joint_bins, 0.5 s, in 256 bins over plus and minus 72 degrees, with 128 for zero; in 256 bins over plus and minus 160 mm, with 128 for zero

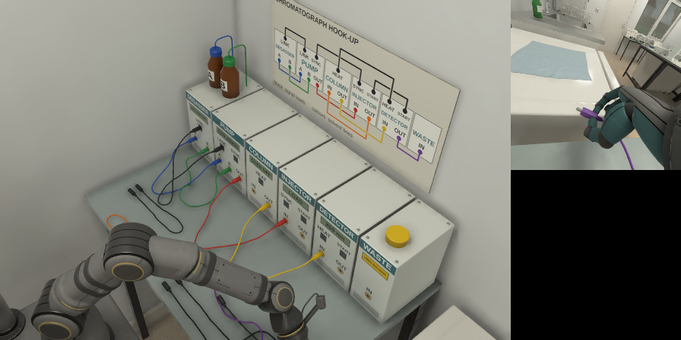R joints 40 35 5 94 118 -40 -41, 444 -393 65, 40 -18 -90, -50 -87 -4, 1, tips 15 29 90, 17 48 91, 6 38 52. Torso joints 536. Base. Camera 20 -731 1163, 44 59 -68, 80 -61 -1

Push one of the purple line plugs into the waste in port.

118 136 136 116 124 127 116 0 128 128 128 128 128 127 128 128 128 128 128 128 128
